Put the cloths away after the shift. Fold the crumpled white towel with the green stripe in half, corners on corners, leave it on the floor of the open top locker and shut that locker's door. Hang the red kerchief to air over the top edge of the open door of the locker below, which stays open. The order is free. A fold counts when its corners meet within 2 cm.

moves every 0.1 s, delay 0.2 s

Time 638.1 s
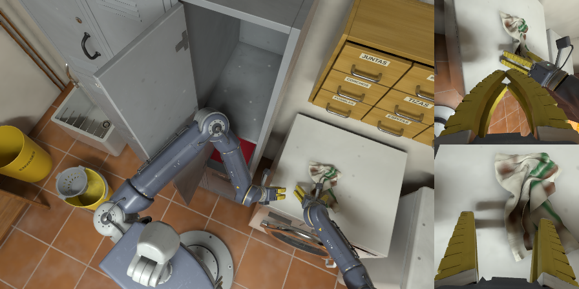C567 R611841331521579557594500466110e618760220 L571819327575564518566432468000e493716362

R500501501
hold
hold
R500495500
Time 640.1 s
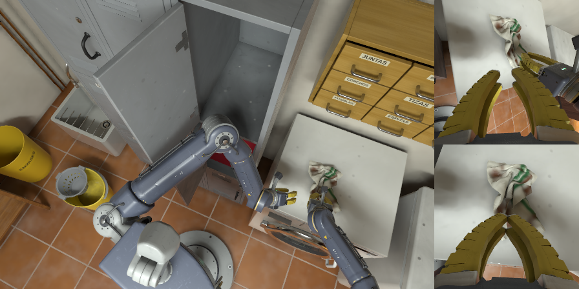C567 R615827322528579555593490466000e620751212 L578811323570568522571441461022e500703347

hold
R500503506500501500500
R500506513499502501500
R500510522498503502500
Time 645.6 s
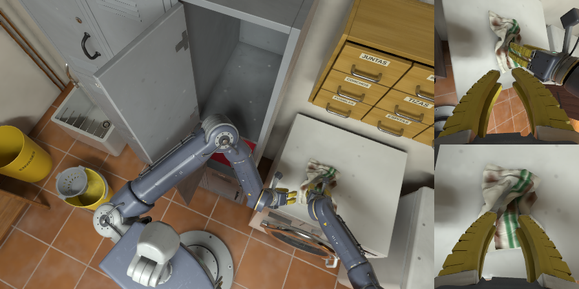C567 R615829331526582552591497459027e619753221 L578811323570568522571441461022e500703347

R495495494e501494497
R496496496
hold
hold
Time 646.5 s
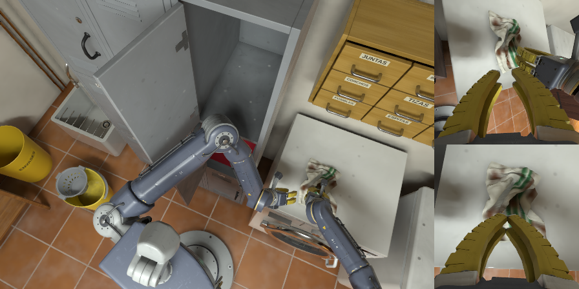C567 R612827328526582550591496459000e620750220 L578811323570568522571441461022e500703347

R502504496491501501540
R503504494490501500540
R504504494490501500540
R503504495490501501540
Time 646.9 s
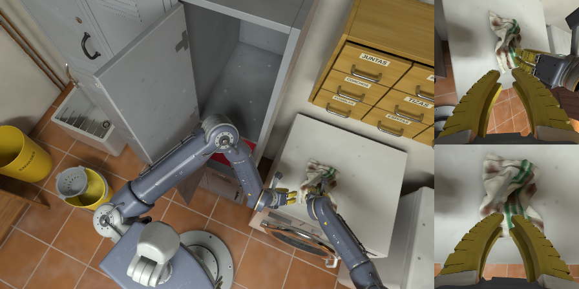C567 R613828326526588541591493458027e620748224 L578811323570568522571441461022e500703347

R503503495491501501540
R503503494491501500540
R502504494490501500535
R503505495491501500500
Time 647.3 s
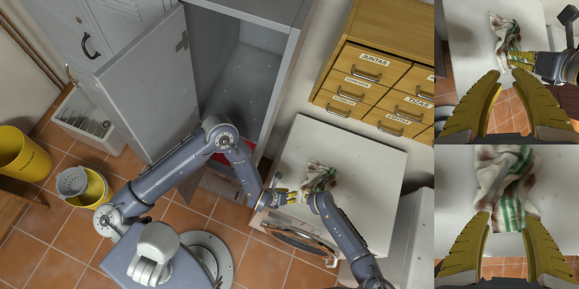C567 R614829324525592528590488458081e619745229 L578811323570568522571441461022e500703347

R502506496493500501500
R501509497495500501500
R501512498497500500500
R501514499
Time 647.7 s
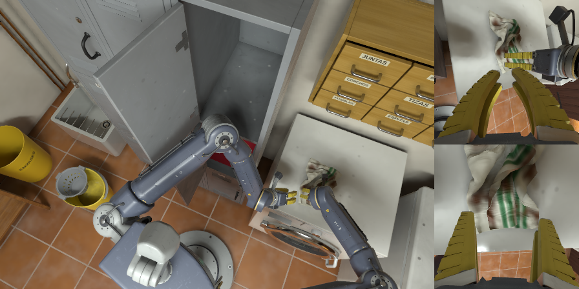C567 R615832322525595517590484459110e619744234 L578811323570568522571441461022e500703347

R500514500
R499512501
R499510500
R500506500
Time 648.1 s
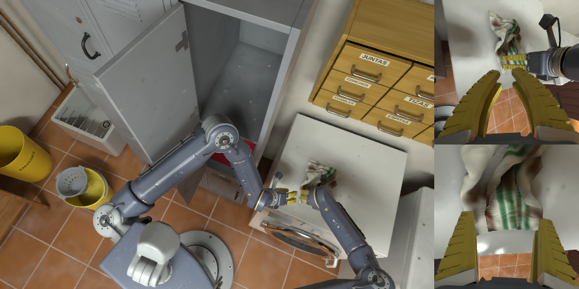C567 R615837322525596515590483460110e618747235 L578811323570568522571441461022e500703347

R501503500
hold
hold
hold
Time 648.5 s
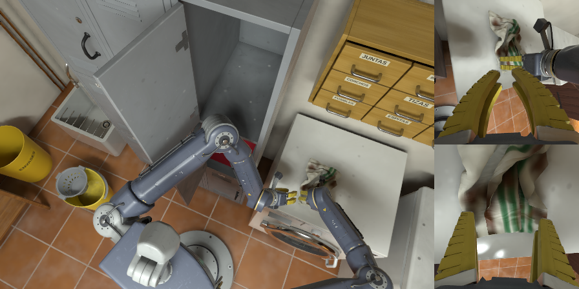C567 R615840322525596515590483460110e618748236 L578811323570568522571441461022e500703347

R503500499
R506500498
R510500496e501496496
R512500495
R514499495
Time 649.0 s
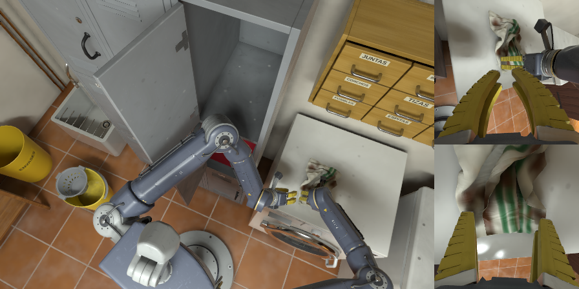C567 R617840321525596516590483460110e618748234 L578811323570568522571441461022e500703347

R515500494
R515500494
R514500494
R514500495
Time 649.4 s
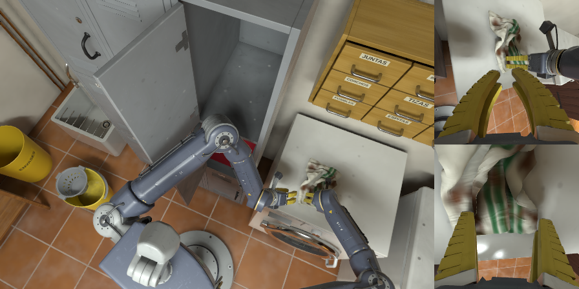C567 R622840319525596516590483460110e619747232 L578811323570568522571441461022e500703347

R514500495
R514500495
R514500495
R511500496
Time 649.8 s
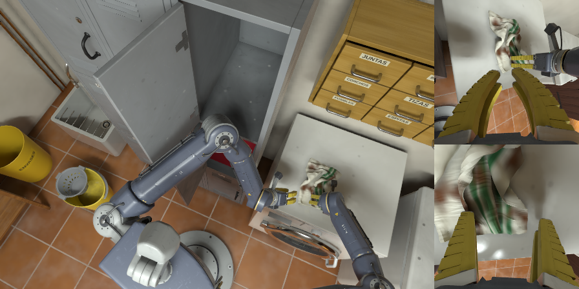C567 R629840316525596515590483460110e619747228 L578811323570568522571441461022e500703347

R508500497
hold
hold
R500500500
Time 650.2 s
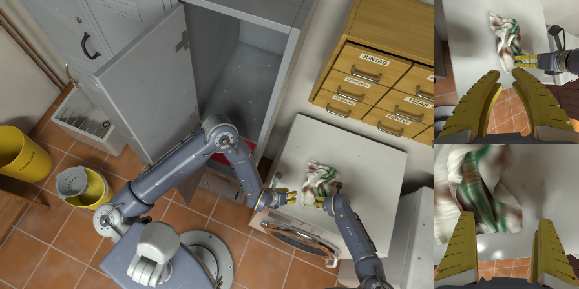C567 R633840315525596516590483460110e619747227 L578811323570568522571441461022e500703347

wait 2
R502500499
R504501498
R507501496
R510501495
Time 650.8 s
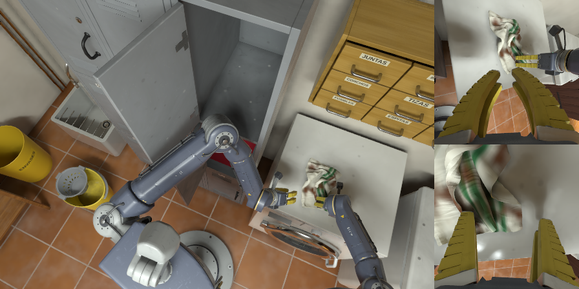C567 R634840314525596516590483460110e619747227 L578811323570568522571441461022e500703347

R512501494
R513501494
R513501493
R513501493
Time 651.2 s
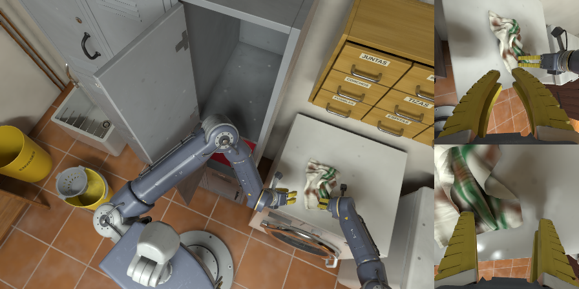C567 R639840312525596516590483460110e620748224 L578811323570568522571441461022e500703347

R513500494
R514500494
R514501494
R513501494
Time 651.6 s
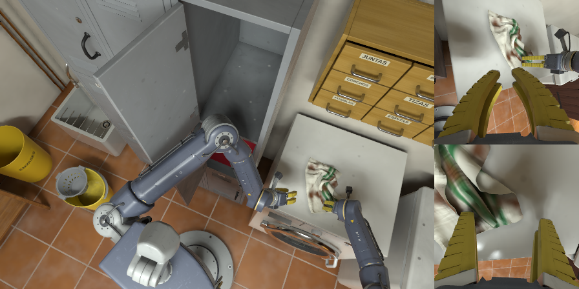C567 R644840309525596516590483460110e620748222 L578811323570568522571441461022e500703347

R511501495
R507501496
R503500498
hold
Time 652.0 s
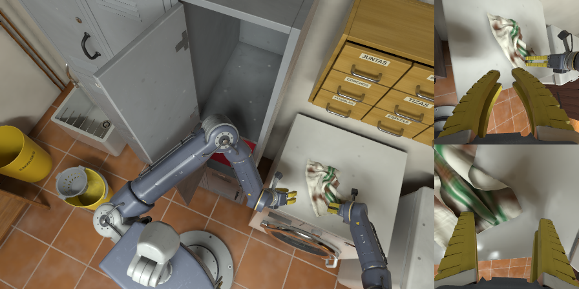C567 R649840307525596516590483460110e620748220 L578811323570568522571441461022e500703347

R501501500
hold
R500500500
R497500501
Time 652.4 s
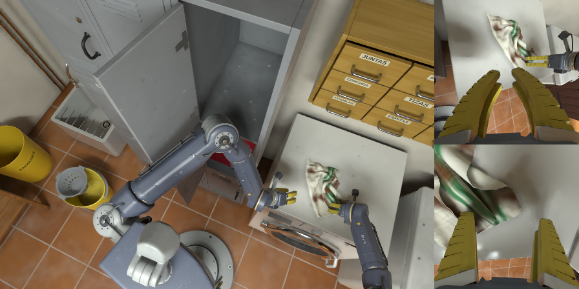C567 R649840307525596516590483460110e620748220 L578811323570568522571441461022e500703347

R493501502
R487501504
R482501505e500496506
R479501506
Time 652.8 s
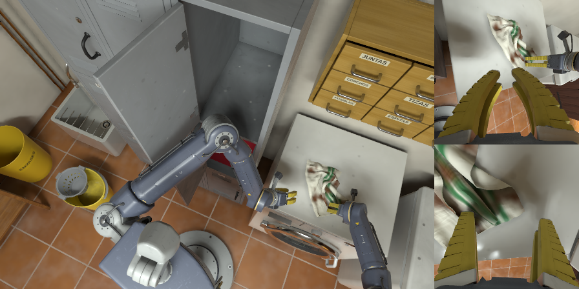C567 R646840307525596516590483460110e620748221 L578811323570568522571441461022e500703347

R477500507
R477501507
R478501506
R479500506
